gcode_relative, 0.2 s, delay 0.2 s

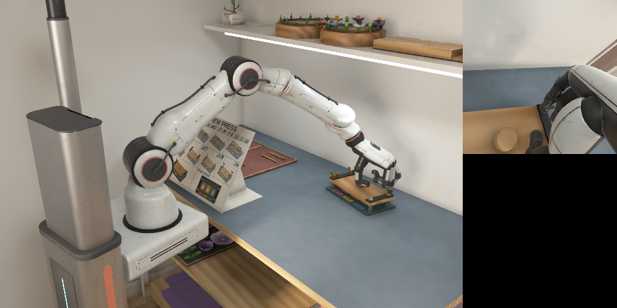R 759 -357 69, 2 -3 -100, 48 -88 4, 21, tips 24 36 155, 24 95 155, 9 61 105, -14 57 94, -30 56 85. Base. Camera -638 -951 799, 68 62 -38, 67 -74 -1

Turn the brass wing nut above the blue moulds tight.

G91 G1 X3.7 Y-14.6 Z0.2 A-0.2 B-0.1 C-0.3 S20.6
